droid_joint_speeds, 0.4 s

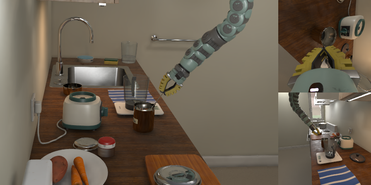R joints 87 -10 1 20 50 -8 18, 315 -150 1088, 33 -49 -81, 46 -66 59, 0. Torso joints 1095. Camera 1712 709 1563, -78 -55 -29, -59 81 6

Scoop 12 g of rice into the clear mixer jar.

[-0.08, 0.05, -0.03, -0.07, 0.02, 0.04, -0.04, 1.00, 0.000]
